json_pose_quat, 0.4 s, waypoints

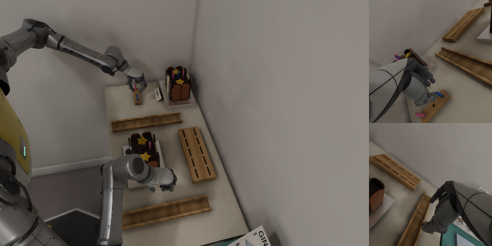R 509 -197 189, 0 0 -100, 98 -21 0, 38, tips 12 13 134, 16 88 135, 7 47 80, -11 43 71. L 624 437 108, 0 0 -100, -89 45 0, 24, tips 15 -30 134, 26 -71 135, 7 -71 135, -11 -43 71. Base. Camera 314 -623 1105, 34 56 -75, 90 -44 8
{"right": {"position": [0.509, -0.197, 0.189], "rotation": [0.001, 0.777, 0.630, 0.001], "gripper": 0.038, "thumb": [0.012, 0.013, 0.134], "index": [0.016, 0.088, 0.135], "middle": [0.007, 0.047, 0.080], "ring": [-0.011, 0.043, 0.071]}, "left": {"position": [0.624, 0.437, 0.108], "rotation": [0.002, 0.524, -0.851, 0.001], "gripper": 0.024, "thumb": [0.015, -0.030, 0.134], "index": [0.026, -0.071, 0.135], "middle": [0.007, -0.071, 0.135], "ring": [-0.011, -0.043, 0.071]}, "base": [0.000, 0.000, 0.000]}

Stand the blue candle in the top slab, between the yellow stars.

{"right": {"position": [0.509, -0.198, 0.189], "thumb": [0.013, 0.013, 0.134], "index": [0.016, 0.089, 0.135], "middle": [0.007, 0.047, 0.079], "ring": [-0.011, 0.044, 0.071]}, "left": {"position": [0.626, 0.444, 0.106], "rotation": [0.000, 0.524, -0.851, 0.001], "thumb": [0.016, -0.030, 0.134]}}
